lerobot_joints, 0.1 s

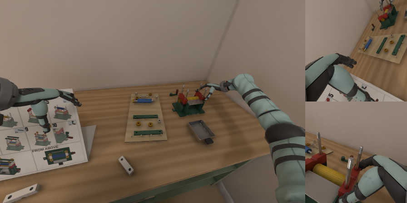R joints 51 69 -15 54 128 -81 15, 613 -470 108, 3 56 -82, 100 2 5, 77, tips 13 -4 104, 20 85 106, 6 85 105. L joints 77 79 -31 130 114 -94 70, 440 171 242, 7 -4 -100, -86 50 -8, 81, tips 13 11 103, 21 -89 104, 5 -90 105. Torso joints 203. Base. Camera 174 -23 475, 75 -22 -63, -24 -97 4
{"right_j1.pos": 51.1, "right_j2.pos": 68.6, "right_j3.pos": -15.5, "right_j4.pos": 53.8, "right_j5.pos": 127.7, "right_j6.pos": -80.6, "right_j7.pos": 15.1, "right_grip.pos": 95, "right_thumb_x.pos": 13.2, "right_thumb_y.pos": -4.2, "right_thumb_z.pos": 104.3, "right_index_x.pos": 20.1, "right_index_y.pos": 85.2, "right_index_z.pos": 105.6, "right_middle_x.pos": 5.5, "right_middle_y.pos": 85.0, "right_middle_z.pos": 105.4, "left_j1.pos": 76.9, "left_j2.pos": 79.2, "left_j3.pos": -31.0, "left_j4.pos": 130.1, "left_j5.pos": 114.0, "left_j6.pos": -93.9, "left_j7.pos": 70.4, "left_grip.pos": 100, "left_thumb_x.pos": 12.8, "left_thumb_y.pos": 10.9, "left_thumb_z.pos": 103.1, "left_index_x.pos": 20.6, "left_index_y.pos": -89.3, "left_index_z.pos": 104.1, "left_middle_x.pos": 5.1, "left_middle_y.pos": -90.0, "left_middle_z.pos": 105.3, "t1.pos": 203.3, "forward.pos": 0.0, "left.pos": 0.0, "turn_left.pos": 0.0}

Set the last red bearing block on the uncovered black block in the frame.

{"right_j1.pos": 51.0, "right_j2.pos": 68.6, "right_j3.pos": -15.5, "right_j4.pos": 53.9, "right_j5.pos": 127.8, "right_j6.pos": -80.6, "right_j7.pos": 15.1, "right_grip.pos": 100, "right_thumb_x.pos": 13.3, "right_thumb_y.pos": -10.7, "right_thumb_z.pos": 103.3, "right_index_x.pos": 20.1, "right_index_y.pos": 89.2, "right_index_z.pos": 104.6, "right_middle_x.pos": 5.5, "right_middle_y.pos": 89.3, "right_middle_z.pos": 105.4, "left_j1.pos": 76.9, "left_j2.pos": 79.2, "left_j3.pos": -31.0, "left_j4.pos": 130.2, "left_j5.pos": 114.0, "left_j6.pos": -94.0, "left_j7.pos": 70.4, "left_grip.pos": 100, "left_thumb_x.pos": 12.9, "left_thumb_y.pos": 10.6, "left_thumb_z.pos": 103.3, "left_index_x.pos": 20.5, "left_index_y.pos": -89.4, "left_index_z.pos": 104.1, "left_middle_x.pos": 5.5, "left_middle_y.pos": -89.8, "left_middle_z.pos": 105.3, "t1.pos": 203.3, "forward.pos": 0.0, "left.pos": -0.1, "turn_left.pos": 0.0}
